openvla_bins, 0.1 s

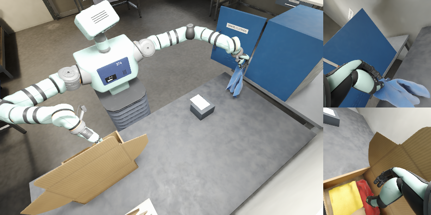R -298 159 750, -5 51 86, 83 50 -24, 35, tips 13 16 104, 18 63 105, 3 64 105. L 508 -254 1020, 13 62 77, -95 30 -7, 1, tips 13 -34 103, 18 -48 104, 3 -48 104. Base. Camera 925, -7 -60 -79

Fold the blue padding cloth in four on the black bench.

130 126 128 131 129 127 112 128 128 128 128 128 128 128 128 128 127 127 125 128 129 130 0 128 128 128 128 128 128 128 128 128 128 128 128
